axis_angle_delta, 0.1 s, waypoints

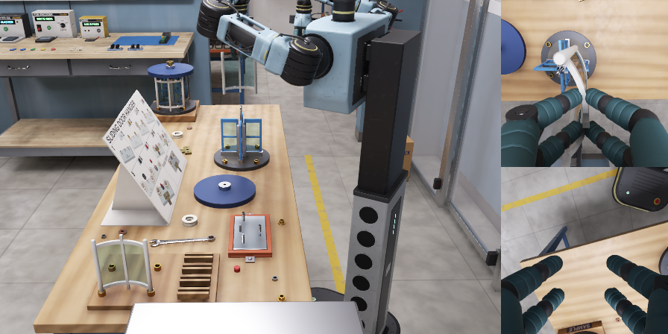R 366 -411 321, 2 1 -100, -26 96 1, 40, tips 19 -28 131, 19 28 131, -19 28 131, -19 -29 131. L 433 -57 362, -1 1 -100, 48 -87 -1, 0, tips 19 7 130, 19 -8 130, -19 -9 130, -19 7 130. Base. Camera -458 1372 755, 46 -77 -44, -86 -51 -1

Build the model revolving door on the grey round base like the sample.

right position: 0.0 0.1 0.0; rotation: -0.03 -0.05 1.00 0.4; thumb: 0.0 0.0 0.0; index: 0.0 0.1 0.0; middle: 0.0 0.1 0.0; ring: 0.0 0.0 0.0
left position: 0.5 -2.3 -9.4; rotation: -0.15 -0.29 0.95 1.8; thumb: 0.0 -2.0 -1.1; index: 0.0 3.1 -2.0; middle: 0.0 2.6 -1.6; ring: 0.0 -2.9 -1.9
base: 0.0 0.0 0.0
